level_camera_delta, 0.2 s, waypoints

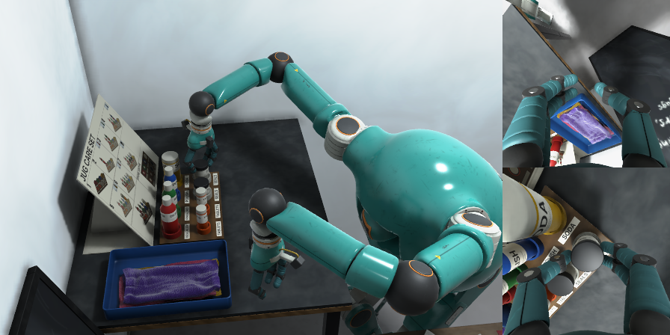R -185 1034 1347, -11 99 10, 69 0 73, 39, tips 0 -28 145, 12 28 147, -12 29 147. L 11 946 791, -1 100 0, -56 0 -83, 24, tips 0 21 145, 12 -20 146, -12 -21 146. Base. Camera 1110, -2 61 79, 100 3 0

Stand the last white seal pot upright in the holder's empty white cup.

R500504500500500500485t500512497i500490498m500490498 L500500500500500500501t500501500i500500500m500499501 B500500500
